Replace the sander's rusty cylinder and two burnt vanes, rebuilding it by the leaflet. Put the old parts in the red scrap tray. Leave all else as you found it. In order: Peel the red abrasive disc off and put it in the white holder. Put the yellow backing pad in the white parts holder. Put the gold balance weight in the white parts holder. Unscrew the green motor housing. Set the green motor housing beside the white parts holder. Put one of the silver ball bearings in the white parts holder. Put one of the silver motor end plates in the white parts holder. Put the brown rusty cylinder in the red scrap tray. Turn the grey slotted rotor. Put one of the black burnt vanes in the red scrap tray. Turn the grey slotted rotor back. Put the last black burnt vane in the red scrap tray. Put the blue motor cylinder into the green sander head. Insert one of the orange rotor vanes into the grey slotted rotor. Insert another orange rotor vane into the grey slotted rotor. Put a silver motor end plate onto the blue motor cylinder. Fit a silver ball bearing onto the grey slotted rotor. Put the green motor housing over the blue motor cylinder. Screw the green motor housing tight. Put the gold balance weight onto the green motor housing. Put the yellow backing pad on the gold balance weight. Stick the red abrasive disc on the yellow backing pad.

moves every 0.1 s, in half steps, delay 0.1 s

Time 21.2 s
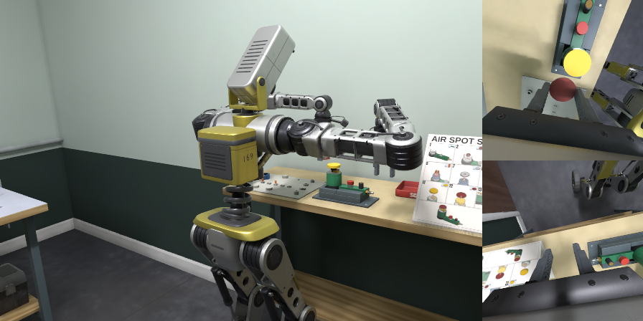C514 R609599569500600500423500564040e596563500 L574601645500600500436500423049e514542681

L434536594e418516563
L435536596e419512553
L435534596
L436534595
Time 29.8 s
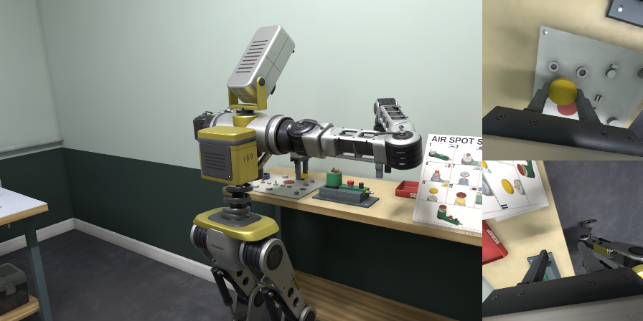C514 R609599569500600501433501426058e596562500 L560632682500600500436500423049e492560698

L500506500500500500516
hold
hold
hold
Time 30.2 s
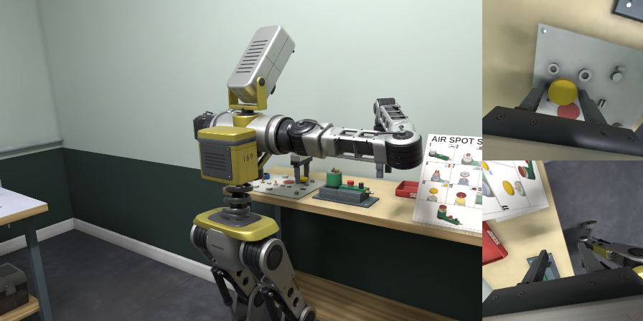C514 R609599569500600500433500426058e596562500 L560634682500600500436500423065e492561698

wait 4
L498500499
hold
L498500499
hold
hold
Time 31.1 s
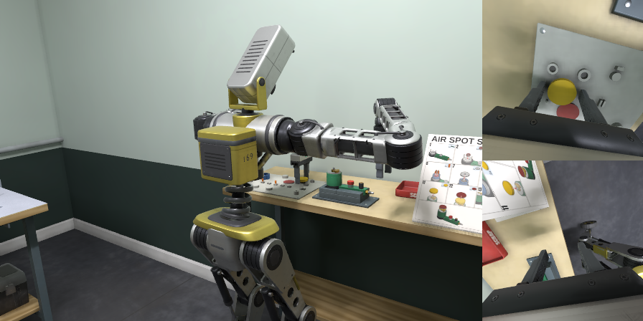C514 R609599569500600500433500426058e596562500 L560634682500600500436500423065e492561698

L500480500
L500454500e493472502
L503428497e494458501
L506412487e500456497
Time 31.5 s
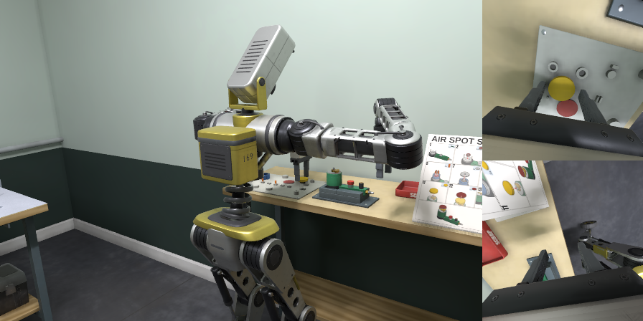C514 R609599569500600500433500426058e596562500 L560629682500600500436500423065e491558698

L522422451e525462485
L538444415500502500500e552470470
L546458396e566478460
R500500500 L548462390500502500466e574480450
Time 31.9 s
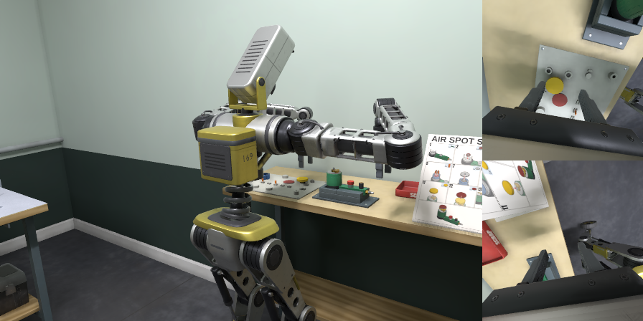C514 R609599569500600500433500426058e596562500 L564613671500600500435500424065e497550695

L549466388e572480443
L550466391500502500500e571480434
L546470396e567484430
L540478406498502499500e554490436
